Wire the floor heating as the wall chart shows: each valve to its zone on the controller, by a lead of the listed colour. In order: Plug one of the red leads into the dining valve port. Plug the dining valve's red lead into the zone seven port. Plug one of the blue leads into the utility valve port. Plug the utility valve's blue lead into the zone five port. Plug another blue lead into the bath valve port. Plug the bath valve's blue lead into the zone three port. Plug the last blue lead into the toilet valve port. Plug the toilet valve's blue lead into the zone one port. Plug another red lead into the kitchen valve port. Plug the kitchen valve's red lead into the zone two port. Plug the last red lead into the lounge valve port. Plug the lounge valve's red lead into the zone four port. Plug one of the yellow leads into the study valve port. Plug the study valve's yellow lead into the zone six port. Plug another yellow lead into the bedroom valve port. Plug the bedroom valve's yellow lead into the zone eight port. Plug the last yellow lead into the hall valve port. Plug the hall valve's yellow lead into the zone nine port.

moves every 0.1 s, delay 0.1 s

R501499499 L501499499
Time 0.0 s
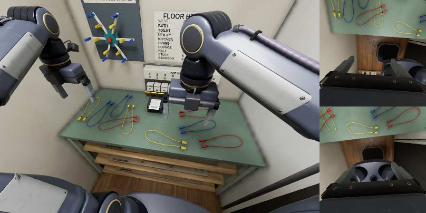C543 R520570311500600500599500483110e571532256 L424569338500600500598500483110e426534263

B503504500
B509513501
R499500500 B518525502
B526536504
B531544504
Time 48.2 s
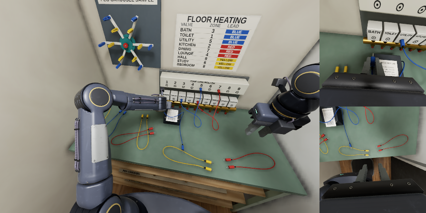C543 R581585311503599514599500483032e599544228 L507641408512569571599500483013e447559325

L503514530499500500500
L503508527
L503502520
L502500515
L501499508
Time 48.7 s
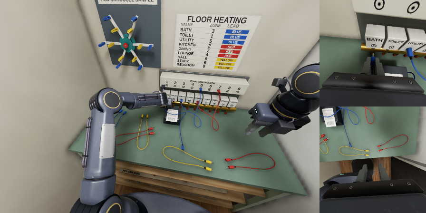C543 R581585311503599514599500483032e599544228 L509647422512571570599500483013e451569332

hold
hold
hold
hold
L500497503
L501495508
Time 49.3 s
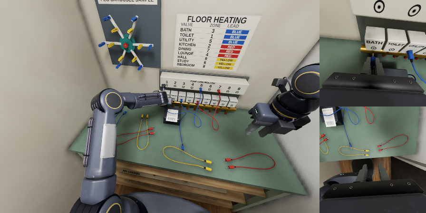C543 R581585311503599514599500483032e599544228 L509647423512570570599500483013e452571333

L501496510
L501498509
L501499509
L501498509
L501499510
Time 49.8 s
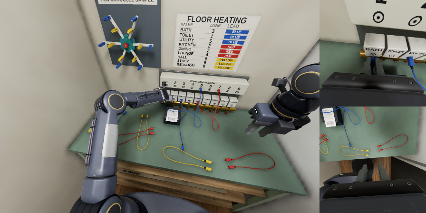C543 R581585311503599514599500483032e599544228 L510645428512571570599500483013e453574335

L501499510e502512506
L500499508
hold
L499499500
L498499496
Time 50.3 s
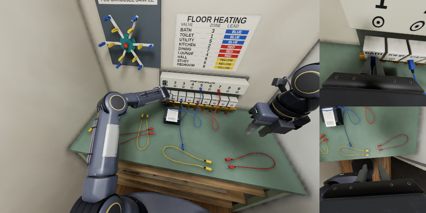C543 R581585311503599514599500483032e599543229 L511645431512571569598500483013e453577336

L498499496501499500500
hold
L499499496
hold
L499499496499500500520
hold
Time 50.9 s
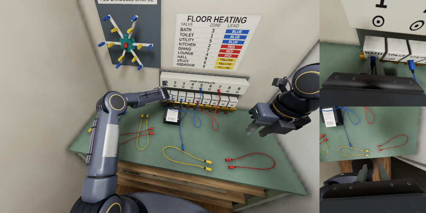C543 R581585311503599514599500483032e599544228 L510645430512570570599500483013e453576335

hold
hold
hold
hold
R499501501500499500496 L499498498
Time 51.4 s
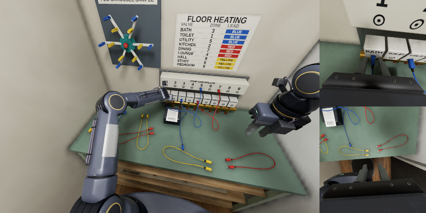C543 R581585311503599514599500483032e599544228 L510645430512571570599500483033e453576335

R495506510502493500500 L498490490
R490513521504485500500 L496480480
R483521532505476500500 L495470471
R476527540506470500500 L493465465
R471529542508467501500 L490464462
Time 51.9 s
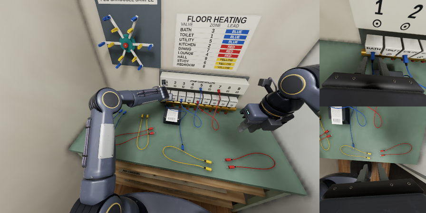C543 R577591319499598518600501504028e593540232 L509638422512571570599500483033e450568331

R469529541509465502500 L487465460498500501500
R468529538508466503500 L482467458495500501500e475473471
R467530536508466504500 L476470456493500501500e472476469
R465530531507466505500 L470473453490500502500e471477465
R464529526506465506500 L467476451488500502500e472479462
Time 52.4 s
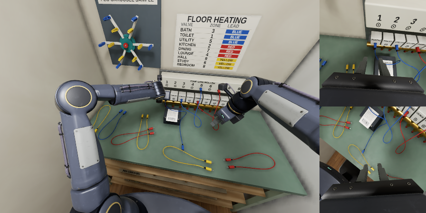C543 R561607340481595524579500561028e565530251 L502620401511574566599500483033e438551314

R462529521506464507500 L464476449487500502500e473480458
R464529516505465507500 L463476450487500502500e477483456
R467527511504466507500 L464476450487500503500e482484455
R469527507503465508500 L464476450487500503500
R473527503502465508500 L465476450487500502500
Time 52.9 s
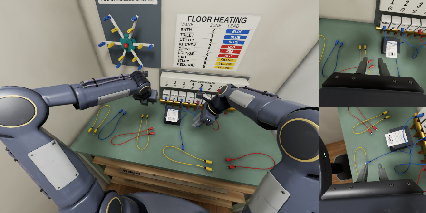C543 R542623351458590511527500596028e560535274 L483608375508587549599500483033e426540291

R476528499500465508500 L465475449487500502500
R481527496499465508500e498527541 L464474449487500502500
R487526494499466508500e497529539 L465474450487500502500
R494526493498466507500e498531537 L466474452488500502500
R499525492497466506500e498533536 L469476455489500502500
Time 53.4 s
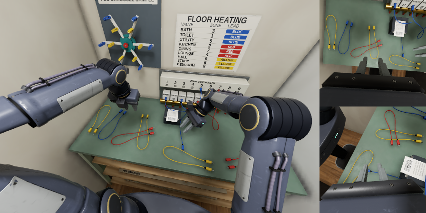C543 R531637351448583480464500593028e559548296 L465595349505596529599500483033e427534263

R505525493496467506500e497536534 L474480463490500502500
R509526493495468505500e496538532 L481485472492501501500
R512527494495469504500e494539529 L490491485
R513528493495470504500e492538526 L496496494
R509528492496475503500e490532520
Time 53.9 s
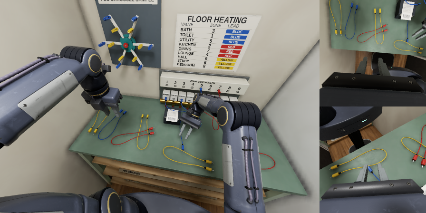C543 R534651348463575445417500556028e557567313 L453586333503599516598500483033e431533248

R504527491497482502500
R501517493498490500500
hold
hold
hold
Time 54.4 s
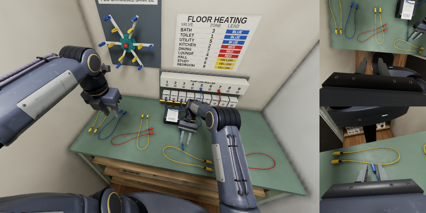C543 R536662345479570432405500530028e554578319 L453586333503599515598500483033e432533248

hold
R499509495
R499519491
R499522492
R500520496500499500472
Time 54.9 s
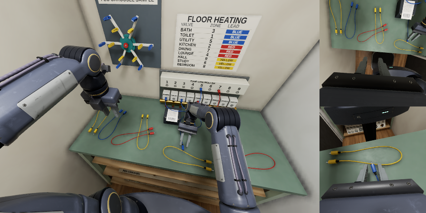C543 R536667343478571432405500531028e554578319 L453586333503599515598500483033e432533248

R500511499
hold
hold
hold
R500500499
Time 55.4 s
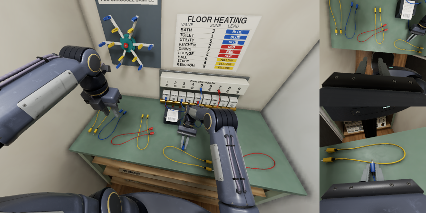C543 R536671343479571432405500530013e554581321 L453586333503599515598500483033e431533248

R500498499501501501500
R500485501501504501500
R500469504500509500500
R496455507500515500500e506475488
R489449510500520500500
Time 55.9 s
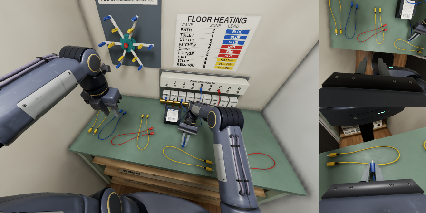C543 R535663344473571435408500538012e556577319 L453586333503599515598500483033e431533248

R478449516500526500500
R469457521499531501500
R462468528499535501500
R460478533500536501500e495486490
R462483537500537500500e492488491
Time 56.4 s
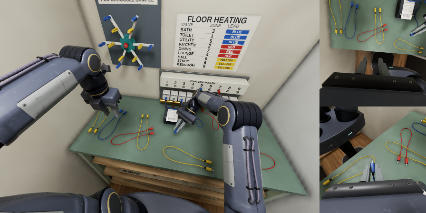C543 R520641355443571458440500580012e558564311 L453586333503599515598500483033e431533248

R468486539500537500500e492488491
R475486542500538501500e492488491
R482487543501537500500
R488486544501537500500
R495486543501537500500
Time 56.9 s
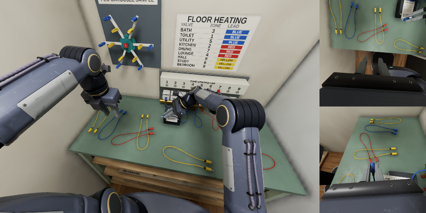C543 R506634377429571502503500600012e553558306 L453586333503599515598500483033e431533248

R503487542500537500500
R509487539500537500500e482491490
R515486537501537499500e478491489
R520487533501537499500e475493488
R526488528500537499500
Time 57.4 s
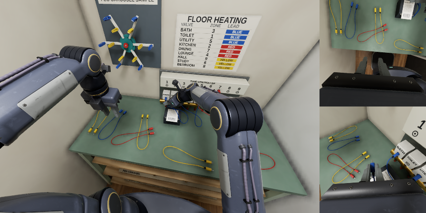C543 R509627398446570546565501576012e546553301 L453586333503599515598500483033e432533248

R530488523500537499500
R534487516500537499500
R537487511501537499500
R538488505500535499500
R537489503500533499500e450522495
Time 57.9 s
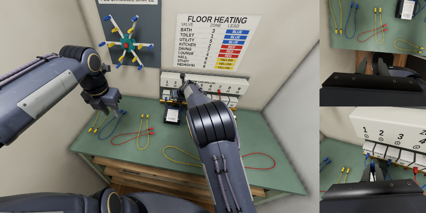C543 R526620408485571569598501519012e529552295 L453586333503599515598500483033e432533248

R532493510501527499500e460530507
R525499520501520499500e478533519
R518505526500510499500e497529525
R511506526e507524525
R506503520e510518519
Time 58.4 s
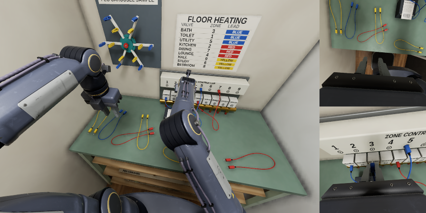C543 R539620418511571570599501483012e514566300 L453586333503599515598500483033e432533248

R503500513e508512513
R502499507e505506507
Re502502503 L501499498
hold
R500499498
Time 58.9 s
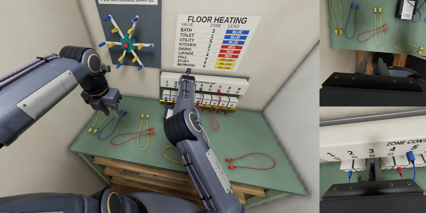C543 R540620423511571570599500484012e517571306 L453586333503599515598500483033e432533248

hold
hold
R502497502500501500500
R503496505
R503497507
R503498508
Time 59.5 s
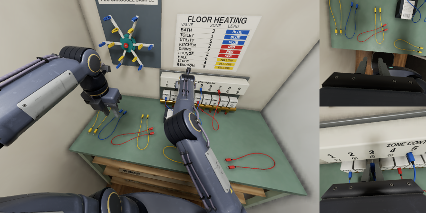C543 R540620424512571570599500483012e518572307 L453586333503599515598500483033e432533248

R502499509
R503499509
R502499510
R502499510
R502499508
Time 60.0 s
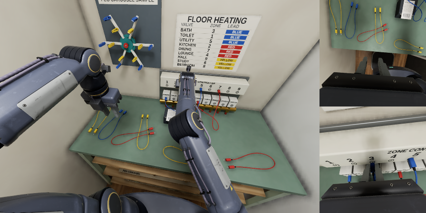C543 R541619429512571569598500483012e522576311 L453586333503599515598500483033e432533249

hold
R501499500
R500499497
R500499496
hold
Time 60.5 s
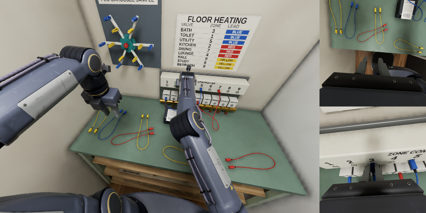C543 R541619430512571570598500483012e522576311 L453586333503599515598500483033e432533248

hold
R500499496500500500520
hold
hold
R500499496499500500500
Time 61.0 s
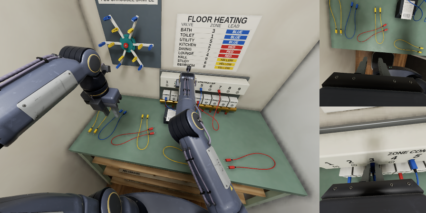C543 R541619429512570570598500483012e521576310 L453586333503599515598500483033e432533248

R500498497
hold
R501498498 L500501501500500500496
R499489488 L497508509501501500500
R498478476 L493516519502501500500
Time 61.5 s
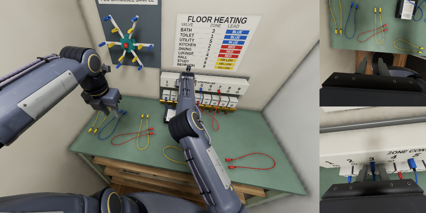C543 R541619428512571570598500483032e521576310 L453587334503599515598500483033e432533248

R500471462498500500500 L490526530504503499500
R505470451496500501500 L487533539505504499500
R512475443493500501500e495462461 L486536543506504499500
R519481438491500501500e500465461 L486538545507504499500
R524486436489501502500e505467461 L485539546507504499500
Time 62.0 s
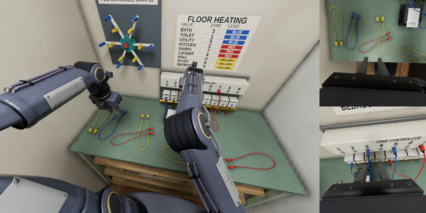C543 R544605405511575565599500483032e517558294 L446603353506597522597500477029e427533262

R526487434488501502500e510469462 L485539546507504499500
R526488434488500502500e511473463 L486537546506504498500
R527487432488500502500e513475462 L485538547506505498500
R526488435488500502500e513479463 L486537546507505499500
R527487433488501502500e514481463 L486539546507504499500
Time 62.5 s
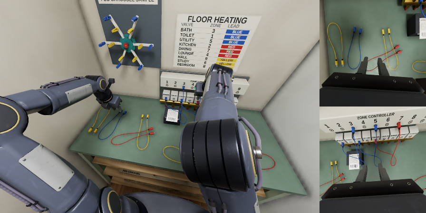C543 R557599371508587549599500483032e522541272 L438624378511595531595499469029e419541284

R526487434488501502500e514485464 L486538546507504498500
R527486432488500502500e515487463 L485539547507504498500
R526485432488500502500e514490465 L486538546507504498500
R526485434488501501500e511492467 L488536543506504498500
R526485435488501501500e509495470 L490537539506504498500
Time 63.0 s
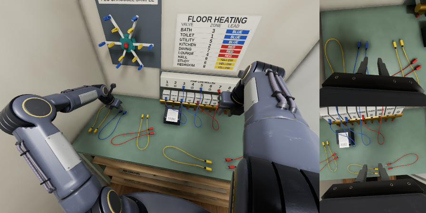C543 R570592337505595531599501483032e530533252 L430645402517590539592499461029e411558306

R524486437489500502500e506498475 L493538535506504498500
R520488448491500502500e503500482 L497534524
R515491461493501501500e501500489 L501527514503501499500
R510494477495501500500 L503514506
R505497490 L502505501
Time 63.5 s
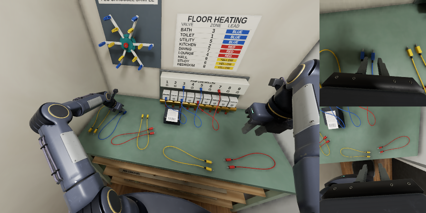C543 R580586311502599516598501482032e532532239 L428662415522587544590499457029e407577319

hold
hold
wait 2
L501498499
R501500498 L501497499
hold
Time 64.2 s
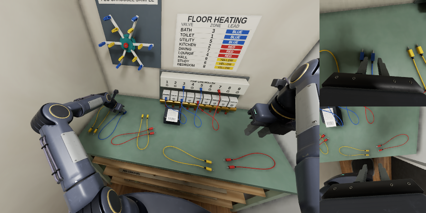C543 R580586310503599514598500482032e532532239 L428663415522587545590500457029e407577319

hold
hold
L503509505501501501504
L506519509
L506524507500501500500
R501500499 L503521503500501500472
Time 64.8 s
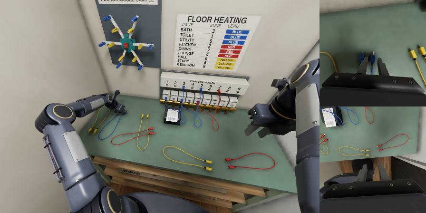C543 R580586310503599515598500482032e532532239 L429666418521587545590501456029e408580322

L501512500
L500503499501500500500
hold
hold
hold
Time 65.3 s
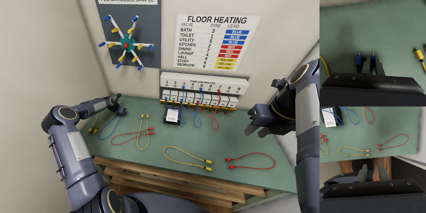C543 R580586310503599515598500482032e532532239 L430672419522586545589500455013e407585324

L500498499
L500485499
L500469498
L500453496501499500500
L499445493501499499500
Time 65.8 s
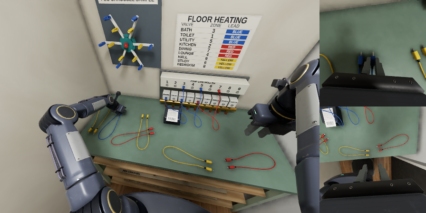C543 R580586310503599514598500482032e532532239 L430666418522586545590501455013e408581322

L496440489502498499500
L493438484503497498500e496466470
L491437479504496498500e495465464
L490438477505495498500e498467462
L491437479505495498500
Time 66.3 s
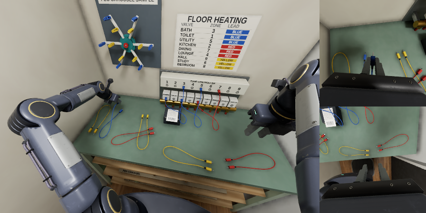C543 R580586310503599514598500482032e532532239 L427636412521584551592501460013e407563308

L492434481506496497500
L495434485506496497500
L496432487506496497500
L497433490506497498500
L497431492507497498500
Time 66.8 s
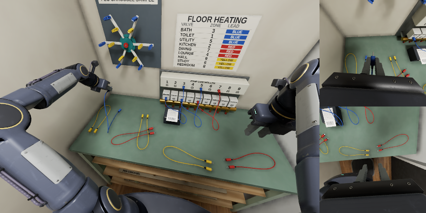C543 R580586310503599514598500482032e532532239 L423601403520577561595500468013e410548290

L499431494507497498500
L500431496507497498500
L500432497507497498500
L500431497508497498500
L501431497508497498500
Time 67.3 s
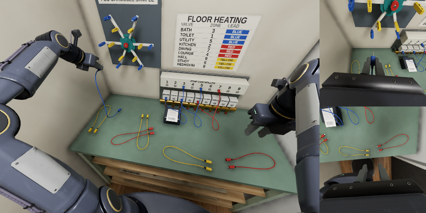C543 R580586311503599514598500482032e532532239 L422565401519568571596500473013e416542283

L502431496508497498500
L509433493507497498500
L519439488507497499500
L536458481506497499500
L550475475505497499500
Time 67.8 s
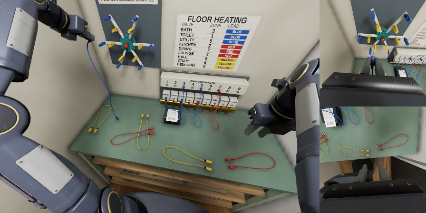C543 R580586310503599515598500482032e532532239 L425531398517558580598500478013e420541286

L557497473
L559513474500499500500
L556526478498499500500
L555533481497500500500
L551539485497500501500
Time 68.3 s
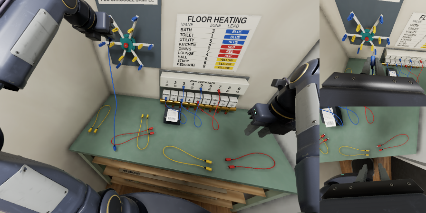C543 R580586311503599514598500482032e532532239 L454531386514555583598500483013e425535271

L549545488496500501500
L545549492495500501500
L542551495494500500500
L541552495494500500500e500504525
L541554495495501501500
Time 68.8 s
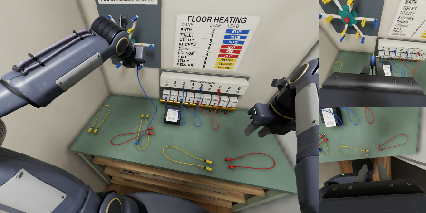C543 R580586311503599515598500482032e532532239 L479555381513561578599501483013e426535273

L540554497495500501500
L541553498494500501500
L539553501493500501500
L537556505492500501500
L533554512491500501500
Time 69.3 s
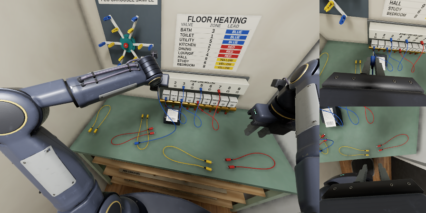C543 R580586311503599515598500482032e532532239 L500584381512569571599501483013e431539292

L530554521490501502500e525525551
L521550532489501502500e524531551
L513545540489500502500e523536548
L508544542490500501500
L506544539493500501500
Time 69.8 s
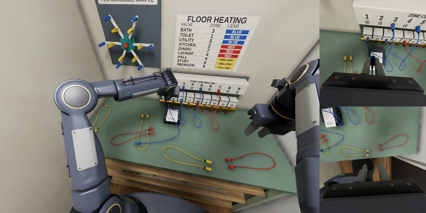C543 R580586310503599515598500482032e532532239 L514612394509582556598501483013e444553318

L504545535496500501500
L505545530
L504545528500500500500
L506542525
L512531518
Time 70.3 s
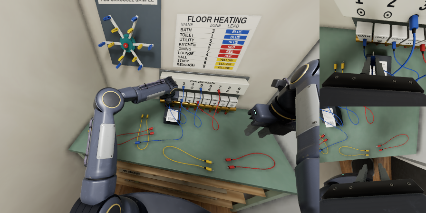C543 R580586310503599515598500482032e532532239 L517637413508587549598501483013e454571333

L519516509e519521509
L517505506
L510500506
L504499505
hold
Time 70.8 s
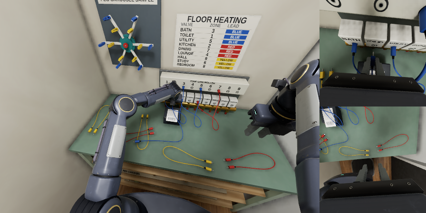C543 R580586310503599515598500482032e532532239 L524647419508587549599501483013e463581337

hold
hold
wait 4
L500498505
L501497510500500499500
L501498510
